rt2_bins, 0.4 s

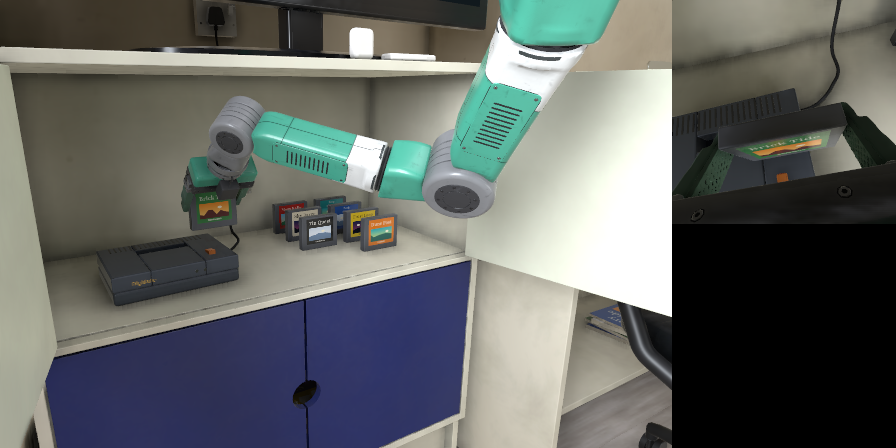R 622 152 734, 74 2 -67, 3 -100 0, 89. Base. Camera -284 405 941, 83 -49 -27, -51 -86 0

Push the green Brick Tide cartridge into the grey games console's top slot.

0 150 181 126 128 129 131 71 128 128 128
